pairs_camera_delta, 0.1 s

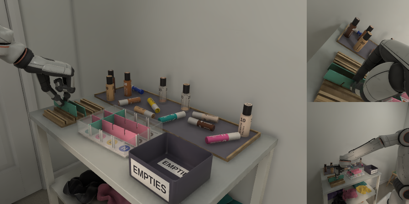R -322 -5 886, 9 87 49, 75 -38 54, 0, tips 21 59 176, 24 75 178, 9 63 90, -14 60 80, -31 59 72. Base. Camera 1200, 1 -92 -38

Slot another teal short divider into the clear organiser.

position x=+8 y=-17 z=-12 rotation rx=-0.2 ry=+2.7 rz=+1.3 thumb thumb_x=+5 thumb_y=+36 thumb_z=-17 index index_x=+6 index_y=-36 index_z=-19 middle middle_x=+0 middle_y=-1 middle_z=+0 ring ring_x=+0 ring_y=+0 ring_z=+0 little little_x=+1 little_y=+0 little_z=+0 | base forward=+0 left=+0 turn_left=+0.0
